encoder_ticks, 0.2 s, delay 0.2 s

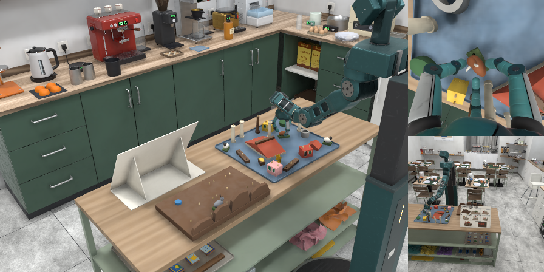R joints 15 41 54 -43 -79 -101, 597 -220 43, 9 -8 -99, -1 100 -9, 43, tips 0 -30 152, 26 15 153, -26 15 153. Torso joints 703. Base. Camera -636 1324 1111, 68 -54 -49, -64 -77 -4
2215,2510,2660,1564,1153,898,43,0,-30,152,26,15,153,-26,15,153,703,0,0,2048

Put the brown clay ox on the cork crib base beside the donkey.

2215,2511,2637,1561,1170,914,43,0,-30,152,26,14,152,-26,15,152,703,0,0,2048
